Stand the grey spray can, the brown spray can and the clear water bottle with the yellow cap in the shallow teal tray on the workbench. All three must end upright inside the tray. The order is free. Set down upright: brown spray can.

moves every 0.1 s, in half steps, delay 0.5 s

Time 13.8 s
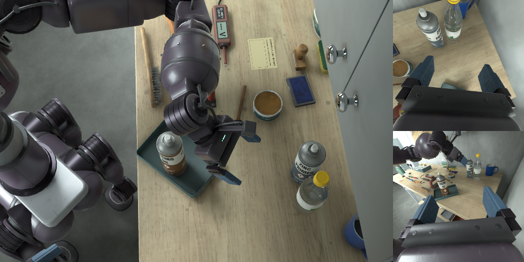C566 R429728280578507562562496422094e349786293 L518740338569567472460503409094e480725435

L541494487495496488500
L520498495496498494500
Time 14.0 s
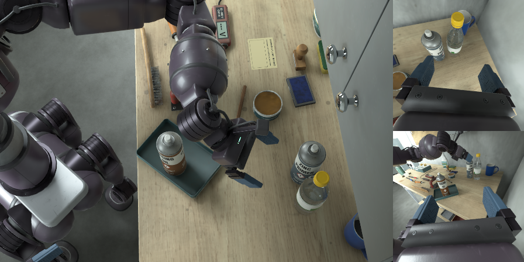C566 R429728280578507562562496422094e349786293 L529738336578557472465502406094e480726432

hold
hold
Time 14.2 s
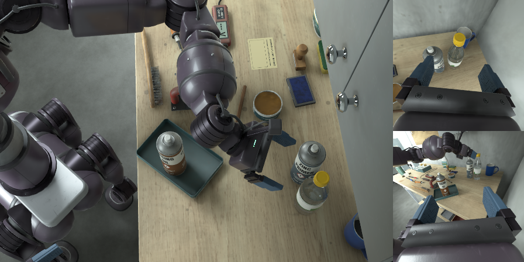C566 R429728280578507562562496422094e349786293 L537736334583549474470501405094e480727429

L500500500
L504502498500500500462
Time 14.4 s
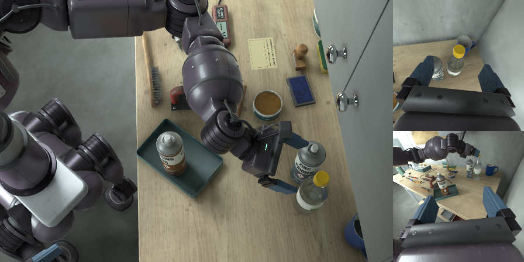C566 R429729280578507562562496422094e349786293 L542735332586545475471500404094e481727426

L516510495
L531518488
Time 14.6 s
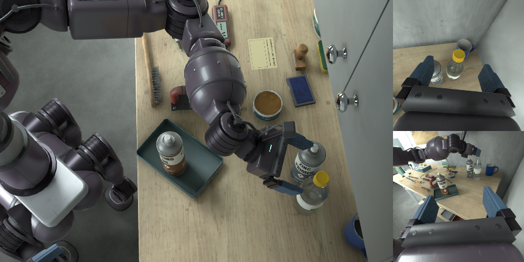C566 R429728280578507562562496422094e349786293 L543735332586544474472500404094e480727426

L543522485
L545524485
L541522487
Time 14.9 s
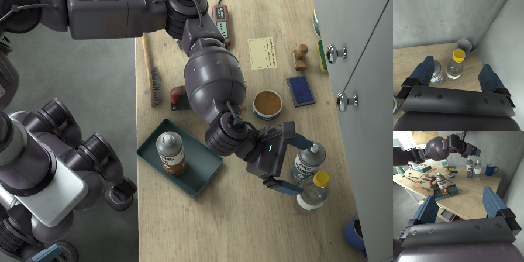C566 R429728280578507562562496422094e349786293 L543735332586544474472500404094e480727426

L535518488500502500500
L525514492
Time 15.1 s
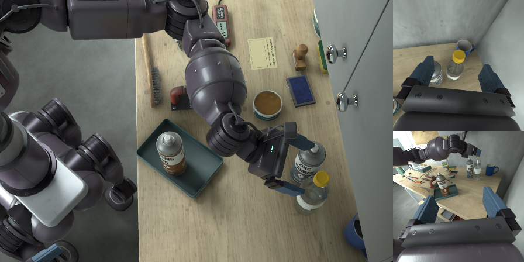C566 R429728280578507562562496422094e349786293 L545737331586544474472500404083e481728424

L516508495
L508504497
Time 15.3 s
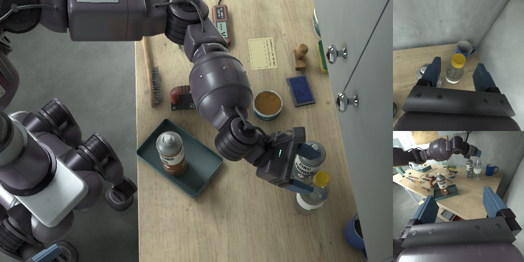C566 R429729280578507562562496422094e349786293 L551739330586544474472500404056e481729421

hold
hold
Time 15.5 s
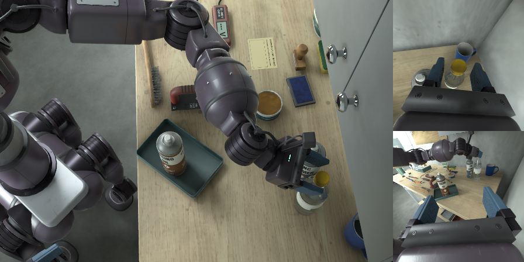C566 R429728280578507562562496422094e349786293 L555742328586544474472500404056e481729418

L500500502500500500468
hold
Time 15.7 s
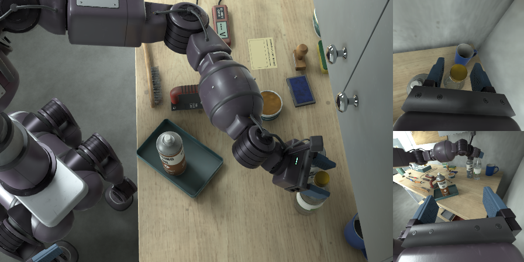C566 R429728280578507562562496422094e349786293 L557743327586544474471500404056e481729417

hold
hold
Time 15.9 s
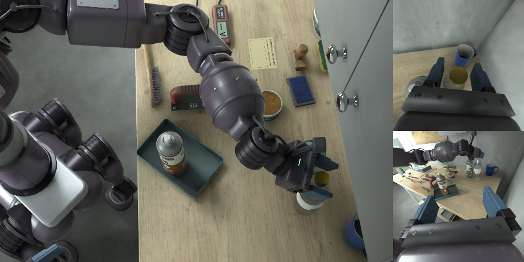C566 R429728280578507562562496422094e349786293 L558743327586544474471500404056e481729416

hold
hold
